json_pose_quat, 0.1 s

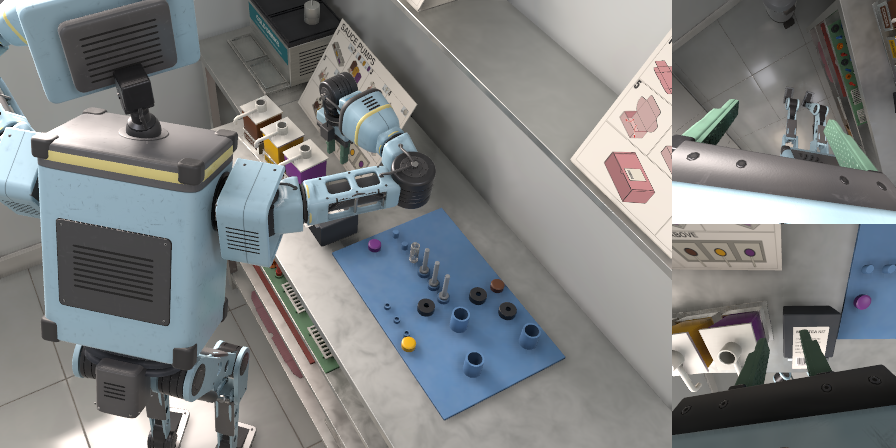R 442 -335 193, 0 0 -100, -60 -80 0, 40. L 358 243 408, 0 0 -100, 0 -100 0, 110. Base. Camera -948 -633 1578, 64 14 -76, 22 -97 1
{"right": {"position": [0.442, -0.335, 0.193], "rotation": [0.001, -0.950, 0.314, -0.002], "gripper": 0.040}, "left": {"position": [0.358, 0.243, 0.408], "rotation": [0.000, 1.000, 0.000, 0.001], "gripper": 0.110}, "base": [0.000, 0.000, 0.000]}

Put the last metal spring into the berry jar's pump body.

{"right": {"position": [0.415, -0.378, 0.182], "rotation": [-0.001, -0.966, 0.259, 0.004]}, "left": {"position": [0.357, 0.243, 0.408]}}
